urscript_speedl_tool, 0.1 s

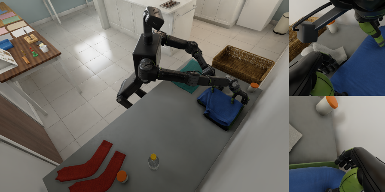R 669 958 675, 2 95 -32, 100 0 8, 60, tips 15 9 124, 21 84 126, 4 84 125, -13 84 121, -28 87 110. L 551 957 805, 7 97 -24, -96 0 -29, 60, tips 15 -9 124, 21 -84 125, 4 -84 125, -12 -84 122, -28 -86 109. Base. Camera 1822, -5 78 63, 100 6 0

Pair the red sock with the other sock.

speedl(in_tool([-0.018, -0.019, -0.060, 0.10, 0.07, 0.06]), a=5) # right
rq_move(97) # right
set_thumb([0.000, 0.000, 0.000]) # right
set_index([0.000, 0.000, 0.000]) # right
set_middle([0.000, 0.000, 0.000]) # right
set_ring([0.000, 0.000, 0.000]) # right
set_little([0.000, 0.000, 0.000]) # right
speedl(in_tool([0.018, 0.017, -0.065, 0.00, 0.00, 0.00]), a=5) # left
rq_move(96) # left
set_thumb([0.000, 0.000, 0.000]) # left
set_index([0.000, 0.000, 0.000]) # left
set_middle([0.000, 0.000, 0.000]) # left
set_ring([0.000, 0.000, 0.000]) # left
set_little([0.000, 0.000, 0.000]) # left
set_base([0.000, 0.000, 0.00])
